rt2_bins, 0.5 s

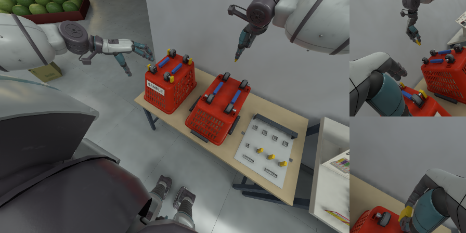R 763 5 451, 0 0 -100, 98 -18 0, 9, tips 21 38 153, 23 79 154, 9 55 79. L 481 430 417, 31 -29 -91, -68 60 -42, 119, tips 21 14 152, 30 -130 154, 6 -130 154. Base. Camera 108 31 809, 43 23 -87, 47 -88 0

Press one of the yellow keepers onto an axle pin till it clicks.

0 157 169 60 128 126 128 255 128 128 128 128 128 128 128 128 128 128 128 128 128 128 128 0 128 128 128 128 128 128 128 128 128 128 128 128
